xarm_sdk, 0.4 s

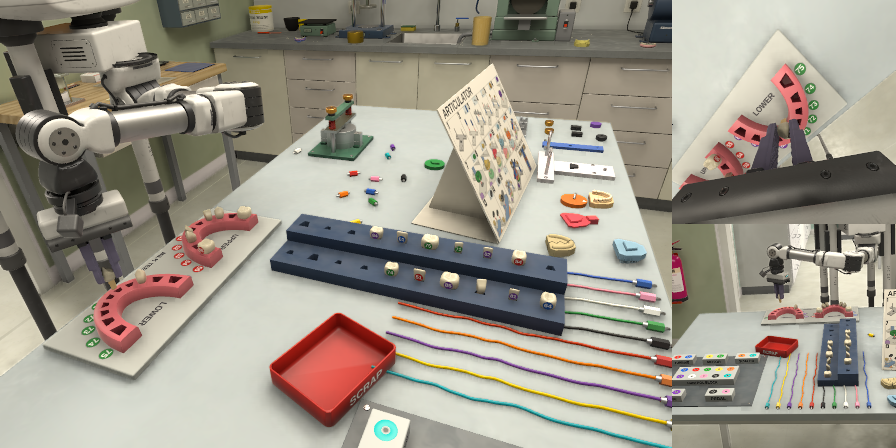R 409 -502 116, 1 1 -100, -76 -65 -2, 16. Base. Camera 854 -1025 531, -12 85 -52, 99 12 -5
arm.set_servo_cartesian([408.7, -502.2, 115.9, -179.1, 0.1, -49.4])
arm.set_gripper_position(121)
base.move(0.0, 0.0, 0.0)

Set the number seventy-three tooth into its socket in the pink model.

arm.set_servo_cartesian([383.8, -511.6, 102.0, -179.0, 0.1, -54.2])
arm.set_gripper_position(0)
